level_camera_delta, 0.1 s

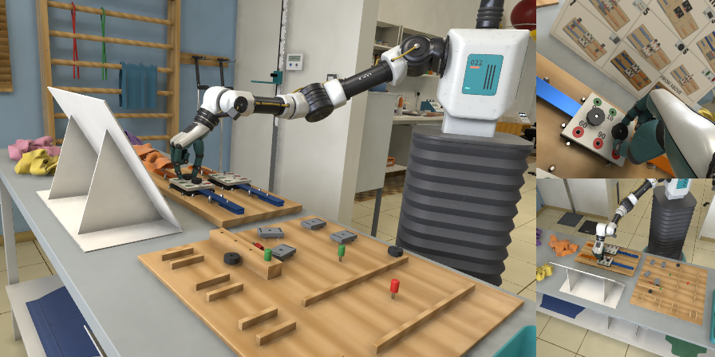R -201 255 1026, 0 100 -1, -77 0 -64, 14, tips 15 26 125, 15 66 126, 7 45 69, -10 42 62, -21 41 56. Base. Camera 315, 2 24 97, 100 -7 0

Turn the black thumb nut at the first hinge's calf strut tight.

R500500500500500500503t494499500i506502500m500500499r500500499l500500500 B500500500
